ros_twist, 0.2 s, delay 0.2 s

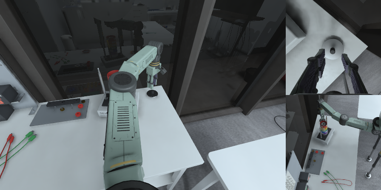R 881 -223 850, -1 0 -100, 61 -79 0, 42. Base. Head -12 42. Camera 238 -17 1354, 73 -15 -67, -21 -98 0

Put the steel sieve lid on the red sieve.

twist: {linear: {x: 0.003, y: -0.003, z: -0.013}, angular: {x: 0.00, y: 0.00, z: 0.00}}
gripper: {position: 0.042}
cmd_vel: {linear: {x: 0.000, y: 0.000}, angular: {z: 0.00}}
head: {pan: 0.00, tilt: 0.00}
